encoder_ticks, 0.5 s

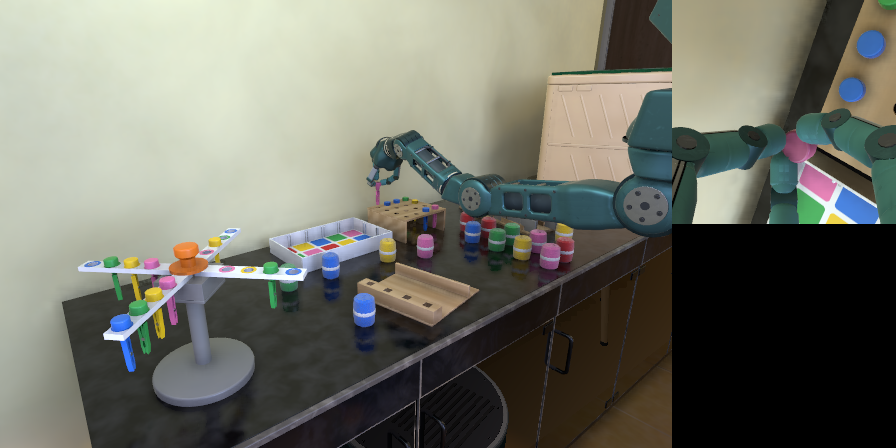R joints -8 74 43 -22 -40 -161, 860 66 165, 63 -6 -77, -77 8 -63, 13, tips 0 -8 147, 16 9 151, -16 9 151. Torso joints 336. Base. Camera -303 754 475, 86 -40 -32, -43 -90 -4
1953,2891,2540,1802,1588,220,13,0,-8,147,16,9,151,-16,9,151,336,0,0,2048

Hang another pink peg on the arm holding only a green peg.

1867,2818,2850,1825,1358,150,0,0,-7,146,2,2,143,-2,1,143,336,0,0,2048
